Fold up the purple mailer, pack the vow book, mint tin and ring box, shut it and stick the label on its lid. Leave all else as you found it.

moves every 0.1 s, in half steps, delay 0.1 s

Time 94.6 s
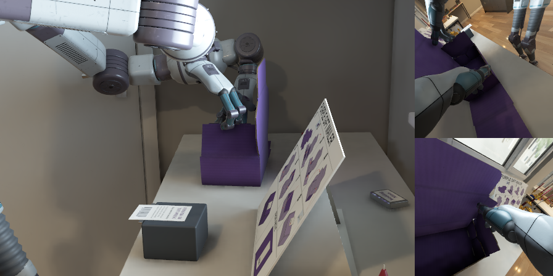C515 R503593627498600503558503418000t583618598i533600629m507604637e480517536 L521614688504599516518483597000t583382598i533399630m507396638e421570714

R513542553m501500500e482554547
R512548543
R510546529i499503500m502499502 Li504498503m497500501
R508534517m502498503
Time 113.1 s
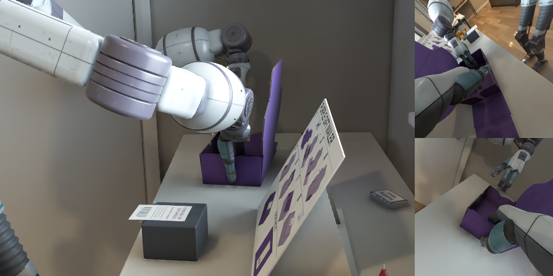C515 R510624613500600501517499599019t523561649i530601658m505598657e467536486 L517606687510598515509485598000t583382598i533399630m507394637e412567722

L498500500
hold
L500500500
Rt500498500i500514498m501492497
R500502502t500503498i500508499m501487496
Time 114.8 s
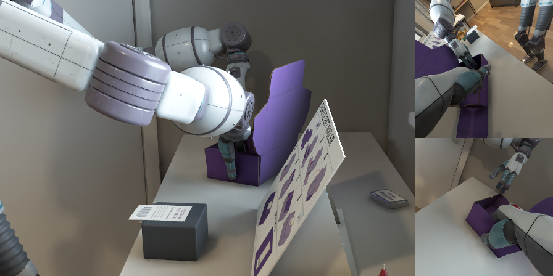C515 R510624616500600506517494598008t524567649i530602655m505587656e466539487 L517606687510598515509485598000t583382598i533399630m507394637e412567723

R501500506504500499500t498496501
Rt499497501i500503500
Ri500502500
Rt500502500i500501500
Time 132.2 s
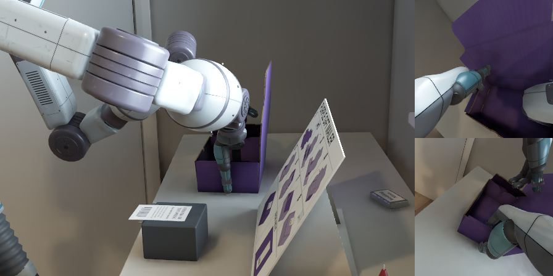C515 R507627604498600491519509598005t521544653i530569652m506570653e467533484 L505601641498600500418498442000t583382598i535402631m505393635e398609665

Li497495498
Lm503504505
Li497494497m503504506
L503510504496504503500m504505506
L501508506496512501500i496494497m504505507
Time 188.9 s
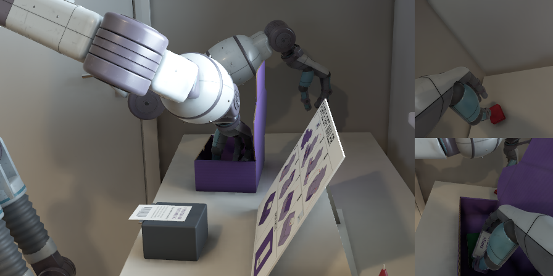C515 R507622628480597517564500576080t522507653i530606655m506607654e464528498 L579601708500600500411500455026t521466653i530419655m506419654e449587691

hold
R500504500t500511500i499493500m501495499 Lt500502500i500498499m500498500
R500508500t500504500i500498500m500498500 Lt500505500i500495499m500494500
Rt500499500i500501500m500501500 Lt500509500i500491500m500491500
R500504500 Lt500510500i500489500m500490500
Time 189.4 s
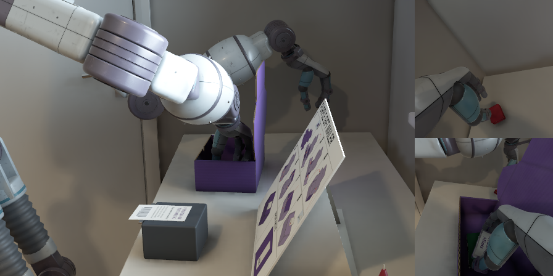C515 R507623628481597517564499576081t522505653i530607655m506607654e464529499 L579601708500600500411500455033t521469653i530415654m506415654e449587691

R500492500i500501500m500502500 Lt500511500i500489500m500489500
R500474500t500499500i500501500 Lt500511500i500489500m500489500
R498442500t500498500i500503500m500503500e505462489 Lt500512500i500489500m500489500
R496414499t500496500i500507500m500506500 Lt500508500
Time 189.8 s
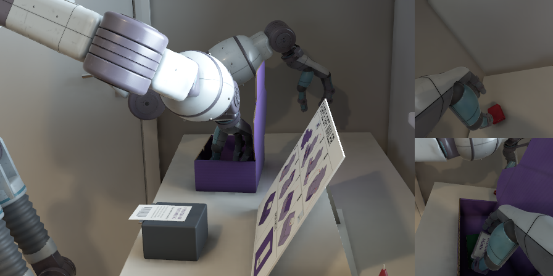C515 R507619628481597517565500576084t522504653i530608655m506609654e464528498 L580601708500600500411500455060t521482653i530401654m506401654e449587691

R492400489t500497500 L498504500e497498508
R484404474502504500500 L498512500e495500519
R474422447504508497500 L500518500e493500521
R465444420506512497500 L500524500e491502519
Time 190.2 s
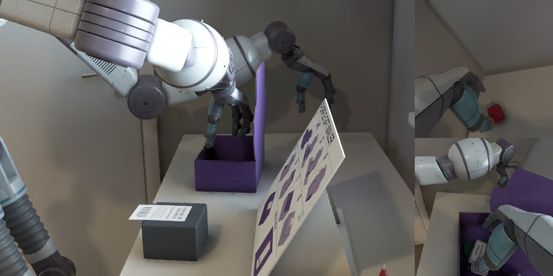C515 R505598625482597518566498575093t522501653i530615655m506614654e463517492 L579602708500600500411500455072t521488653i530396654m506396654e449586693

R460452405505516495500 L500526498e491504511
R458456403505516495500 L500528498
R458456405505514495500 L500530500
R459456407505514495500 L500528502
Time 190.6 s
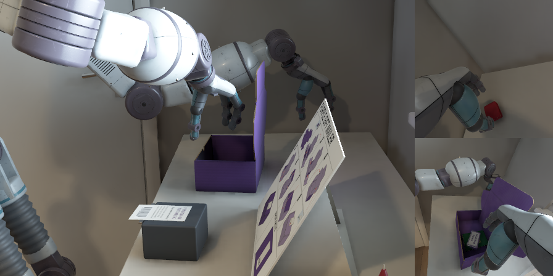C515 R497588605489596524574492567093t522501653i530615655m506614654e444512472 L579608707500600500411500455072t521488653i530396654m506396654e447587695

R461458411505514495500 L500526502
R464462418506514497500e397472442 L500522500
R473472439504510497500 L500514500
R485482462502506498500 L500512500
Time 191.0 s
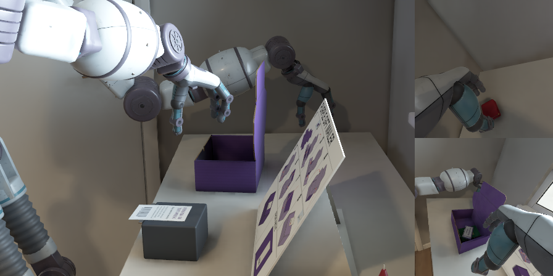C515 R489579586495596529580486558093t522501653i530615655m506614654e420508457 L579614708500600500411500455072t521488653i530396654m506396654e446588695

R494492483
hold
hold
hold
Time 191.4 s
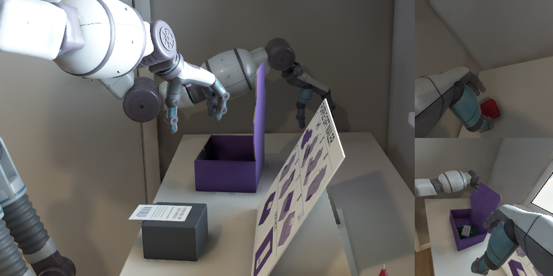C515 R488577583497596529581485557093t522501653i530615655m506614654e413506453 L580615708500600500411500455072t521488653i530396654m506396654e445589695

hold
hold
hold
L498500498
hold
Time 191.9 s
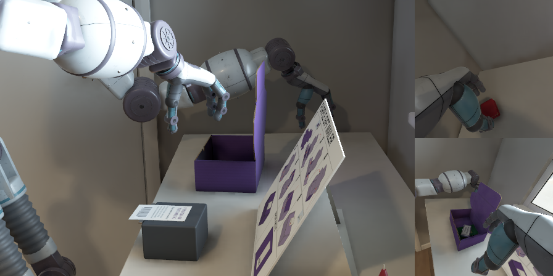C515 R488577583496596529581486557093t522501653i530615655m506614654e413506453 L579614708500600500411500455072t521488653i530396654m506396654e445589695

L500498500
hold
hold
L498502500500506500500t500494500i500504500m500503500
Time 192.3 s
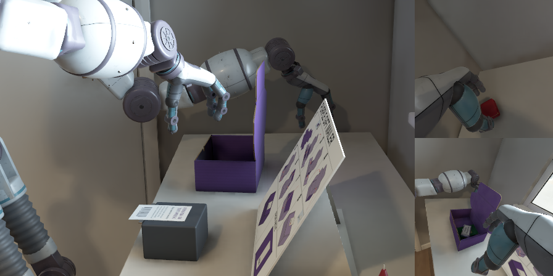C515 R488577583496596529581486557093t522501653i530615655m506614654e414506453 L579614707500600500411500455072t521488653i530396654m506396654e445589695

L498504502500510500500i500506500m500505500
L499510504500512500500
L497516505500512500500i500501500m501500500
L498530502498510500500t500494500i500503500m500501500
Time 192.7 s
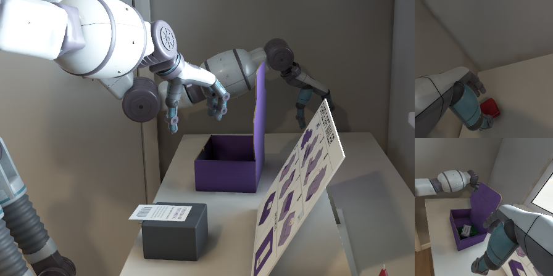C515 R488577583496596529581486557093t522501653i530615655m506614654e414506453 L579615708500600501408500460062t521483653i530401654m506400654e444589697

L500540500t500501500i500501500
L500536500t500496500i500504500m500503500
L500524500t500502500i500499500m500501500
L500516500t500502500i500499500
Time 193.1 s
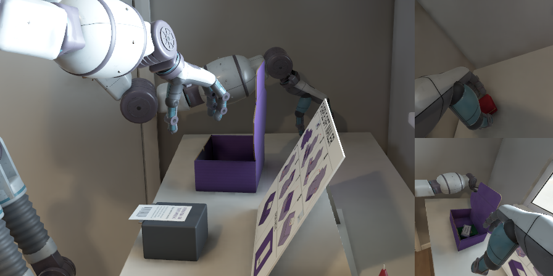C515 R488577583496596529581486557093t522501653i530615655m506614654e414506453 L579622708499600500407499464058t521481653i530403654m506401654e442590697

L500516498
L498512500
hold
L500500500
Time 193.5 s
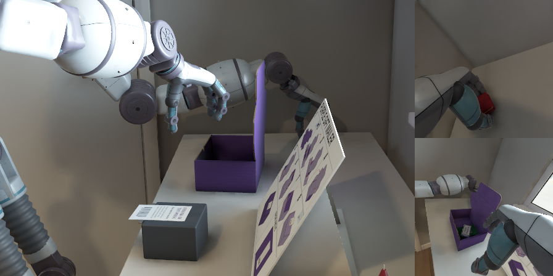C515 R488577583496596529581486557093t522501653i530615655m506614654e414506453 L579626708500600500407499464060t521482653i530402654m506402654e442591697

hold
Lt500498500i500502500m500502500
Lt500495500i500505500m500505500
Lt500491500i500508500m500508500
Lt500489500i500510500m500510500
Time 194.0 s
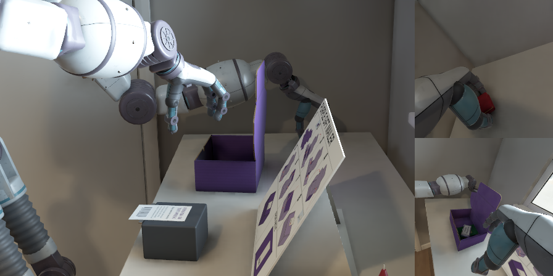C515 R488577583496596529581486557093t522501653i530615655m506614654e414506453 L579626708500600500407500464054t521479653i530405654m506405654e442591697

Lt501500500i500500501m500500501
Lt501496499i500501499m500499499
Lt501490498i500505499m500501499
Lt501487498i500508499m500503499
Li500508499m500504499
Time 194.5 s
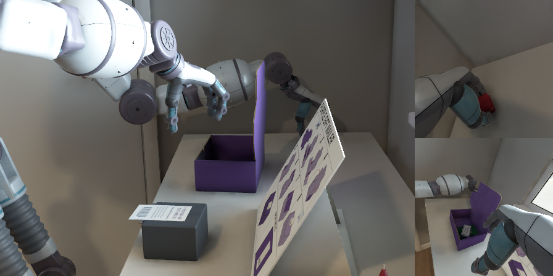C515 R488577583496596529581486557093t522501653i530615655m506614654e414506453 L579626708500600500407500464047t522475653i530408654m506408654e442591697

Lt501487498i500510498m500506499
L500498500
L500486500
L500468500
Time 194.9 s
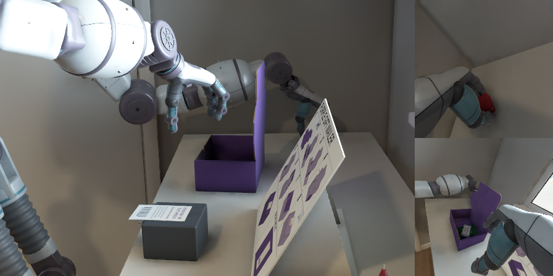C515 R488577583496596529581486557093t522501653i530615655m506615654e414506453 L579626708500600500407500464045t522475653i530409654m506409654e442591697

R500500500 L500442500
L494424499
L466428491498510498500
L435450483495520497500
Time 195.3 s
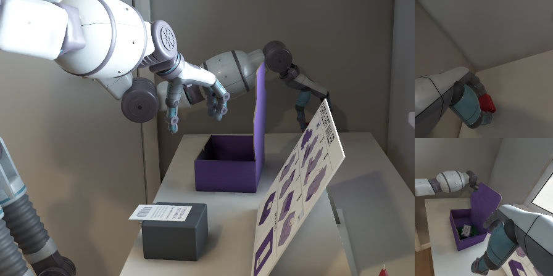C515 R488577583496596529581486557093t522501653i530615655m506614654e414506453 L578614708500600500407500464045t522475653i530409654m506409654e443589698

L412474478493526495500
L402484475491528495500
L397492474491530495500
L397492474493532495500
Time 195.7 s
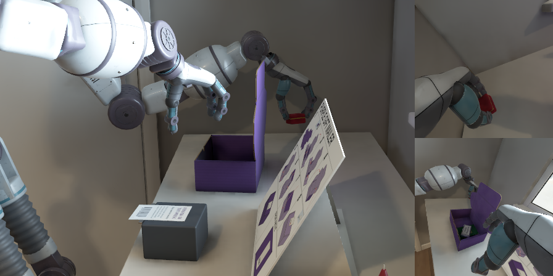C515 R488577583496596529581486557093t522501653i530615655m506614654e414506453 L561606703504600496402503481045t522475653i530409654m506409654e429597703

L397488474493532495500
L400484476493532495500
L401482473494534497500
L407478471495536497500
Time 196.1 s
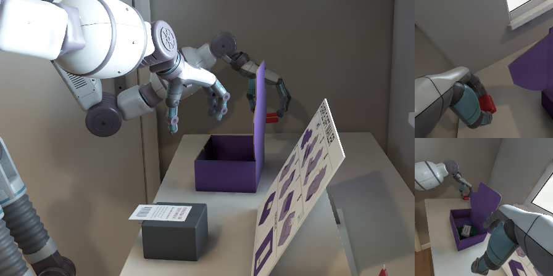C515 R488577583496595529581486557093t522501653i530615655m506614654e414506453 L540603697508599491400508504045t522475653i530409654m506409654e410603710

L416476461499536496500
L425478454502536498500
L437480440504536501500
L449482426505534503500e499496510
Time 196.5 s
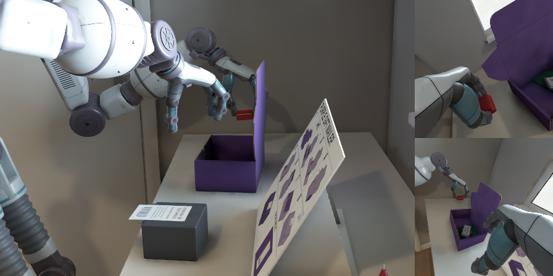C515 R488577583496596529581486557093t522501653i530615655m506614654e414506453 L522598689509599489405512529045t522475653i530409654m506409654e397604717

L465488410506532503500e518498496
L476494398509530505500e535498487
L487498395509526507500t500486498e547498477
L495502394509522507500e552498466
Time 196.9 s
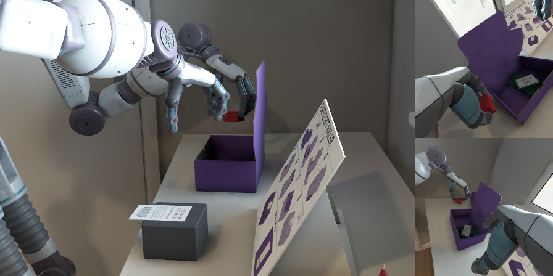C515 R488577583496596529581486557093t522501653i530615655m506614654e414506453 L513595671505600493415508551045t522475653i530409654m506409654e399603717

L498512401509518505500e545500463
L498524417507516505500e531504465
L497534450
L500532484
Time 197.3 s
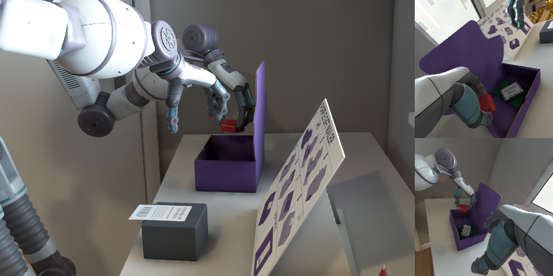C515 R488578583496596529581486557093t522501653i530615655m506614654e414506454 L512598650500600500423500563045t521475653i530409654m506409654e409603710

L498522500
hold
hold
hold
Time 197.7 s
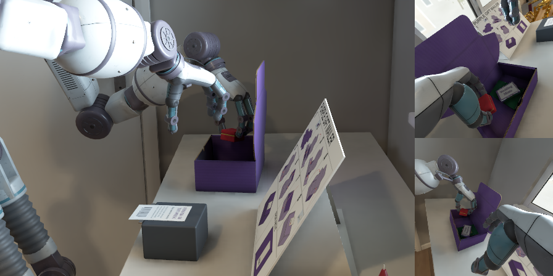C515 R488577583496596529581486557093t522501653i530615655m506614654e414506454 L512602648500600500423500564045t521475653i530409654m506409654e407604709

hold
hold
hold
L502500502
hold
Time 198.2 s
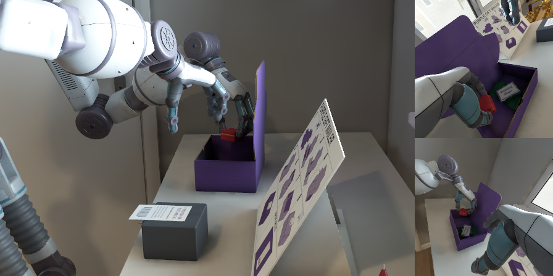C515 R488577583496596529581486557093t522501653i530615655m506614654e414506454 L512603648500600500423500564045t521475653i530409654m506409654e407604709

hold
hold
L500520500
L498542500
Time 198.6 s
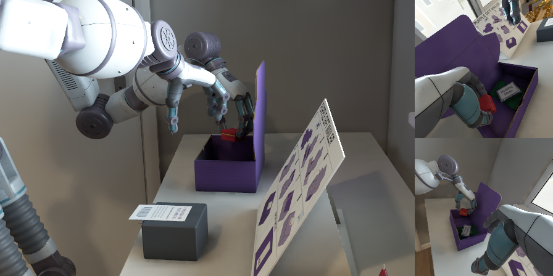C515 R488577583496596529581486557093t522501653i530615655m506614654e414506454 L512603648500600500423500564045t521475653i530409654m506409654e407604709

L498556500
L500556500
L500554500
L500546498
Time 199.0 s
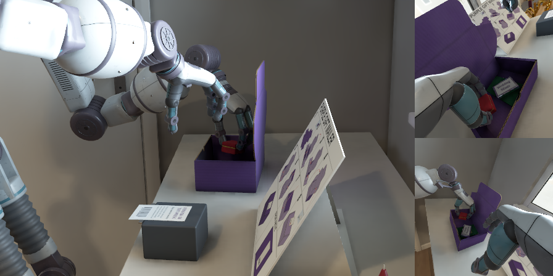C515 R488577583496596529581486557093t522501653i530615655m506614654e414506454 L512613648500600500423500564045t521475653i530410654m506409654e402606709

L500532500
L500522500
L500516500
L500514500
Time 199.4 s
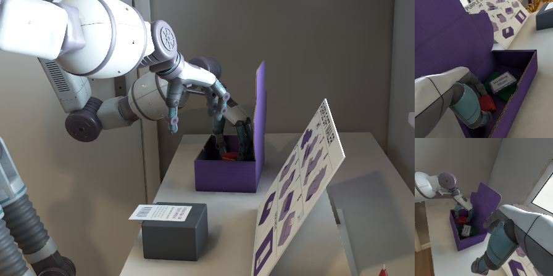C515 R488577583496596529581486557093t522501653i530615655m506614654e414506454 L512621648500600500423500564045t521475653i530410654m506409654e398606709

L500510500
hold
hold
hold
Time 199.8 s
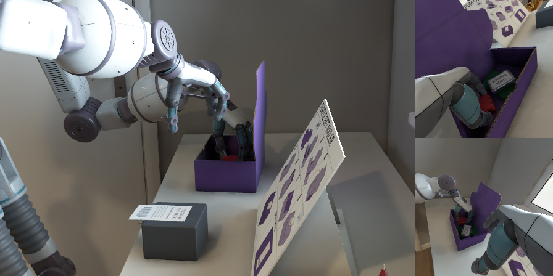C515 R488577583496596529581486557093t522501653i530615655m506614654e414506454 L512623648500600500423500564045t521475653i530410654m506409654e398607709

Lt500493499i500504500m500502500
Lt499500500i500501500m500501500
Lt500501500i500499500m500499500
hold
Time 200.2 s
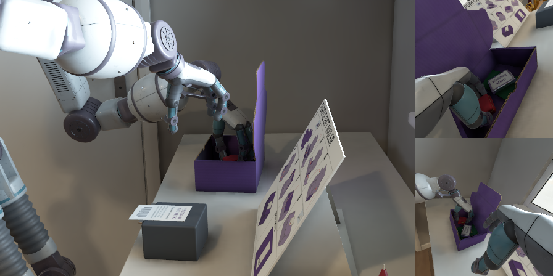C515 R488577583496596529581486557093t522501653i530615655m506614654e414506454 L512623648500600500423500564047t521476653i530409654m506409654e398607709

L500500500t501500500i500499500m500499500
Lt500501500i500499500m500498500
Lt500504500i500495500m500495500
Lt500504500i500496500m500496500
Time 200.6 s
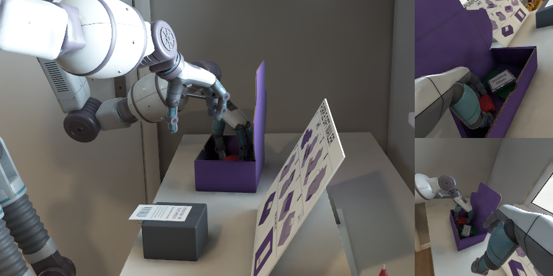C515 R488577583496596529581486557093t522501653i530615655m506614654e414506454 L512623648500600500423500564050t521478653i530407654m506407654e398607709

hold
hold
L500494500
L500482500e507500495
L500464500e516498496
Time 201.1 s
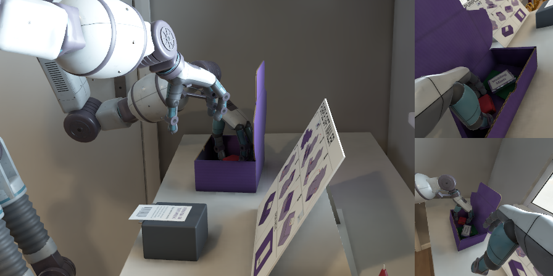C515 R488577583496596529581486557093t522501653i530615655m506614654e414506454 L512623648500600500423500564057t521481653i530404654m506403654e398607709

L500444500e524494501
L500428500e533490503
L500422500e541488502
L500440500e535490501
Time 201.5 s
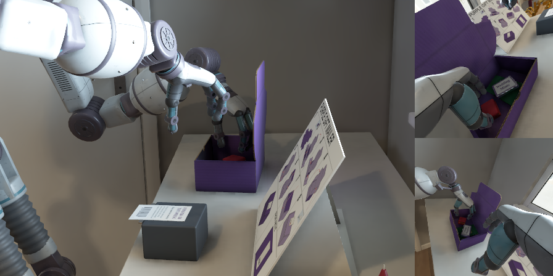C515 R488577583496596529581486557093t522501653i530615655m506614654e414506453 L512611648500600500423500564057t521481653i530404654m506403654e402606709

L500470500e518494499
hold
hold
hold
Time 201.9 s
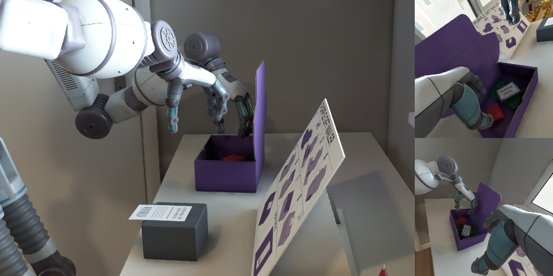C515 R488577583496596529581486557093t522501653i530615655m506614654e414506454 L512603648500600500423500564057t521481653i530404654m506403654e407604709

R500500502 L502500502
R503500504 L503500504 B499499500
R505500505 L503500508 B499497499
R505500509 L503500510 B498496498
R506500511 L506500511 B497495498
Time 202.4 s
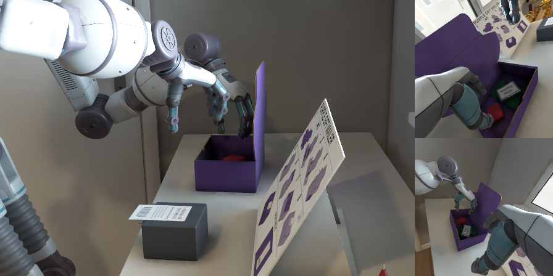C515 R488577583496596529581486557093t522501653i530615655m506614654e414506453 L512603649500600500423500564057t521481653i530404654m506403654e406604709

R508500515 L506500515 B496494498
R511500519500498500500 L507498519 B496493498
R511500521 L509500523 B495492497
R513500522 L512500525502498500500 B495491497
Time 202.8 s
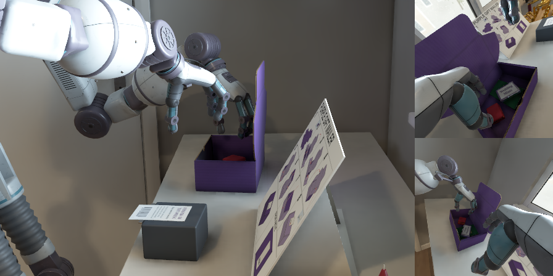C515 R488577583496596529581486557093t522501653i530615655m506614654e416507452 L512603648500600500424500565057t521481653i530404654m506403654e406603708

R514500526500498500500 L510500527 B494490496
R516500528 L510500529500498500500 B494489496
R516500530 L513500533 B493488496
R517500532e537502521 L515500534500498500500 B493488496
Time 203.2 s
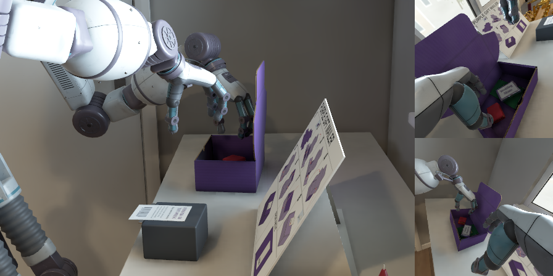C515 R488578583496596529581486557093t522501653i530615655m506615654e418508451 L512603648500600500424500565057t521481653i530404654m506403654e404602707

R519500534500498500500 L515500534 B492487495
R519498536 L513500537500498500500e501496510 B492486495
R519500536500498500500 L513500538 B492486495
R519500536 L515498538500498500500 B492486495
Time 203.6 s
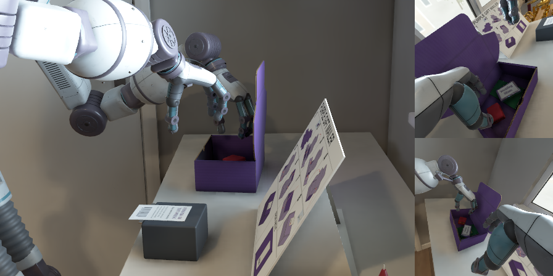C515 R488577584496596529581487557093t522501653i530615655m506614654e421509449 L512603649500600500424500565057t521481653i530404654m506403654e403600703

R521498537500498498500 L517498538500498500500 B491486495
R520500540500498500500 L516502540500498500500 B491485495
R519500538500498500500 L514500540500498498500 B491485495
R519500536e536502527 L515500538500498500500 B492486495
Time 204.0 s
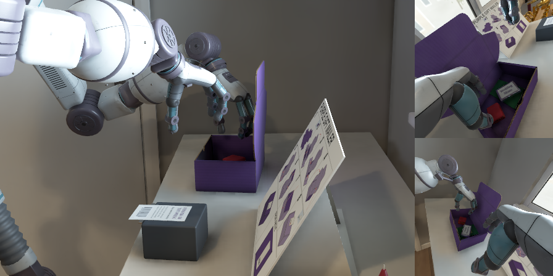C515 R488578584496596529581487557093t522501653i530615655m506614654e423511448 L512603649499600500424500565057t521481653i530404654m506403654e401599700

R519500536502498500500e536502527 L515502538500498500500 B492486495
R521498537e534502526 L517500538500498500500 B492486495
R519502536500498500500 L513504535500498500500 B492487495
R519498532 L513496535 B492487495
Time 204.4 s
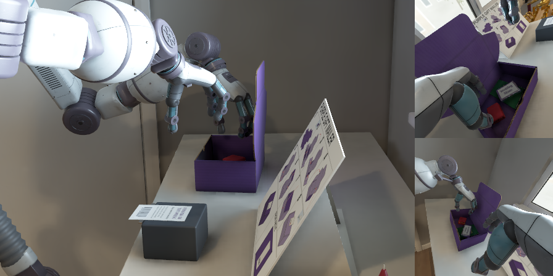C515 R488578584495595529581487557093t522501653i530615655m506614654e424512447 L512604649499600500424500565057t521481653i530404654m506403654e398597697

R517500532 L513500535500498500500 B493488496
R514500528500498498500 L512500531 B493489496
R516500528 L512500527500498500500e503496504 B494489496
R514500526 L512500527e502498502 B494490496
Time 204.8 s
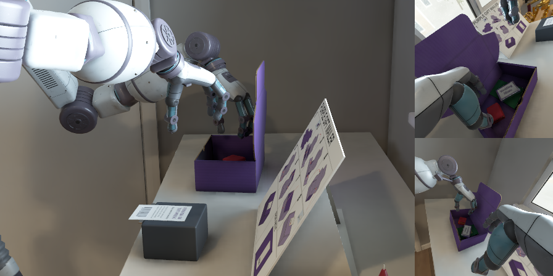C515 R487577583496596529581486557093t522501653i530615655m506615654e425513447 L512603649500600500424500565057t521481653i530404654m506403654e397595695

R511500523 L511500523 B495491497
R511502519500498500500 L509502521502498500500 B496493498
R510500517 L507500519 B496494498
R508500515 L506500515 B497494498
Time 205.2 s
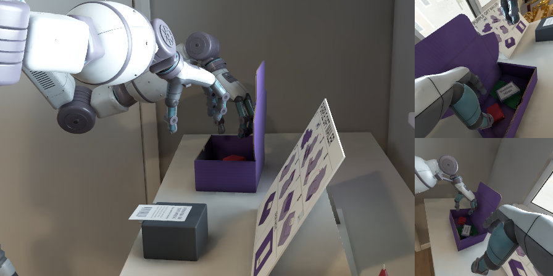C515 R487577583496596529581486557093t522501653i530615655m506615654e425514446 L512603648500600500424500565057t521481653i530404654m506403654e396594691

R506500511 L504500512 B497495498
R505500507 L503498508
L503500506 B499498499
hold
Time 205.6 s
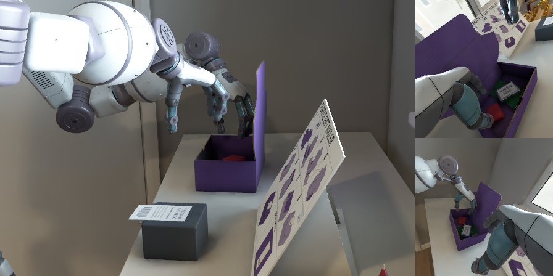C515 R487577583496596529581486556093t522501653i530615655m506615654e425514446 L512603648500600501424499565057t521481653i530404654m506403654e395594690

R500500502
hold
hold
R505488507500504500500t500502500i500498500m500498500 L495480511494496501500t500496500i499502500m500502500
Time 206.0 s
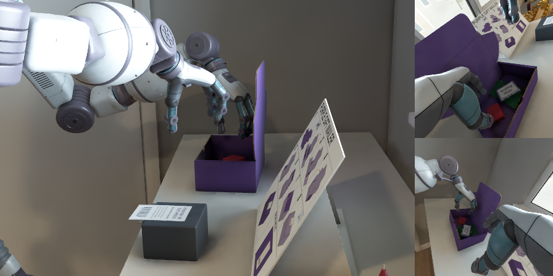C515 R487577583496596529581486556093t522501653i530615655m506615654e425514446 L512603648500600501424499565057t521481653i530404654m506403654e395593690

R512476514500510500500t500506500i500494500m500494500 L493460523488490502500t500493500i499505500m500505500
R519460524500518500500t500509500i500491500m500491500 L491438540482482504500t500490500i500508500m500509500
R527452531502524500500t500511500i500490500m500489500 L491428548477478505500t500489500i500510500m500510500
R534442538502526500500t500511500i500489500m500489500 L496424555473478506500t500499500i500501500m501500500
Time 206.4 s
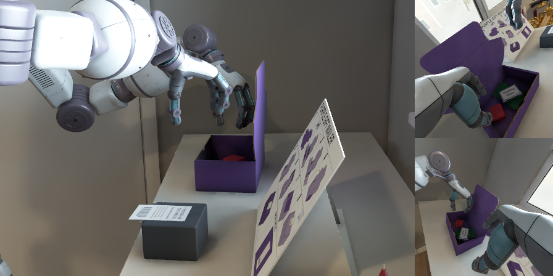C515 R490573586498596529585486550082t522506653i530609655m506609654e427514449 L511595652498600493420503559046t521475653i530409654m506408654e395593692

R538442539502526500500t500510500i500489500m500489500e541484545 L500434557473478508500t501495499i500503500m500501500e508496501
R540442541502528500500t500510500i500489500m500489500 L508444557473478508500t500499500m500503500e514496496
R542444543502528498500t500509500i500489500m500489500 L514456557473478510500t500496500i500504500
R545448544502526498500t500509500i500489500m500489500 L522464555473478510500i500504500m500505500
